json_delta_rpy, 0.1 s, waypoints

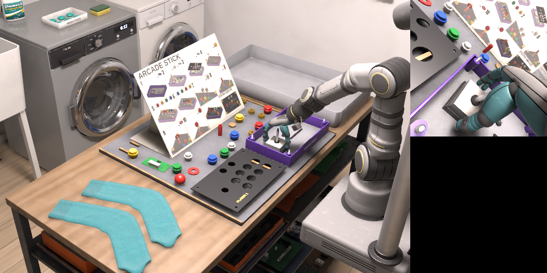R 408 -50 50, -1 2 -100, 100 2 -1, 69, tips 13 -2 104, 18 80 105, 3 80 105. Base. Camera -285 1227 1023, 51 -66 -55, -79 -62 1

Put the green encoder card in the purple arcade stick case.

{"arm": {"position": {"x": 0.2, "y": -0.4, "z": 13.3}, "grip": 0.85, "thumb": {"thumb_x": -0.2, "thumb_y": 0.2, "thumb_z": -0.1}, "index": {"index_x": 0.1, "index_y": -0.3, "index_z": 0.0}, "middle": {"middle_x": 0.0, "middle_y": -0.5, "middle_z": 0.0}}, "base": {"forward": 0.0, "left": -0.3, "turn_left": 0.0}}
